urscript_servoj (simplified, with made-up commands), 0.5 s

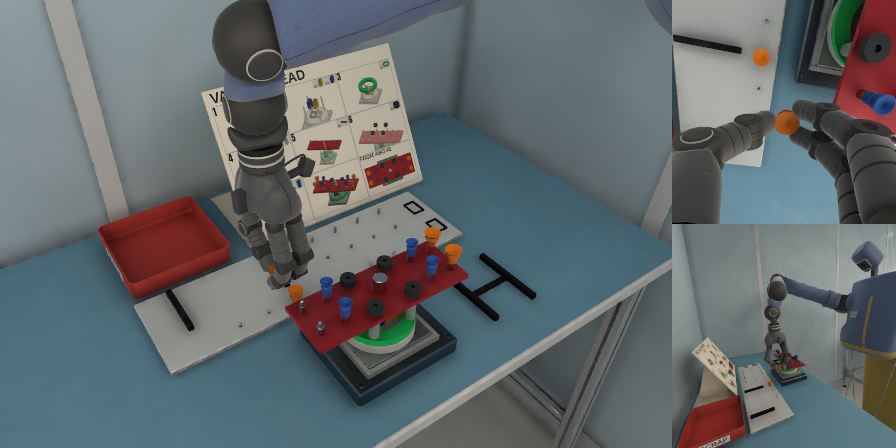R joints 112 14 -113 100 -70 20 -19, 728 44 147, -5 -1 -100, -97 -23 5, 14, tips 0 -19 176, 15 17 178, -15 17 178. Torso joints 661. Base. Camera 101 261 755, 70 -35 -63, -45 -89 0
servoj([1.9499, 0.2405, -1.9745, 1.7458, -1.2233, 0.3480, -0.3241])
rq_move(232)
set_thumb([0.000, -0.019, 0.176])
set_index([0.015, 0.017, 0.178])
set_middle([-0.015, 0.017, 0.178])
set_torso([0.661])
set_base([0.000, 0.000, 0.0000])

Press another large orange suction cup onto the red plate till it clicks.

servoj([2.0237, 0.2940, -1.9459, 1.9291, -1.1927, 0.3787, 0.2448])
rq_move(255)
set_thumb([0.000, -0.010, 0.173])
set_index([0.015, 0.011, 0.176])
set_middle([-0.015, 0.010, 0.176])
set_base([0.000, 0.000, 0.0003])
